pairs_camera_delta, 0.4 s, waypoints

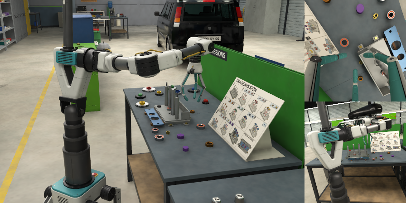R 224 -16 1669, 0 95 32, -67 -24 70, 57, tips 0 -35 200, 30 17 200, -30 17 200. Base. Camera 665, 0 -95 -32

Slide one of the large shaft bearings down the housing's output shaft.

position x=+38 y=+115 z=-18 rotation rx=+0.0 ry=+0.2 rz=-0.4 grip=-1 thumb thumb_x=+0 thumb_y=+0 thumb_z=+0 index index_x=+0 index_y=+0 index_z=+0 middle middle_x=+0 middle_y=+0 middle_z=+0 | base forward=+0 left=+0 turn_left=+0.0
